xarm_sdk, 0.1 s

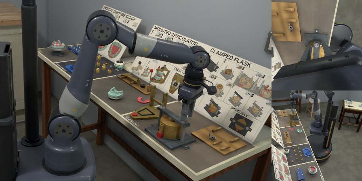R 490 -63 125, -1 0 -100, -74 -67 0, 39. Base. Camera -8 -1063 690, 26 88 -41, 97 -24 10
arm.set_servo_cartesian([490.1, -62.5, 124.8, 179.7, 0.3, -47.8])
arm.set_gripper_position(298)
base.move(0.0, 0.0, 0.0)

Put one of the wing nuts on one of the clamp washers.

arm.set_servo_cartesian([489.8, -62.0, 124.4, 179.7, 0.4, -48.9])
arm.set_gripper_position(0)
base.move(0.1, -0.1, 0.0)
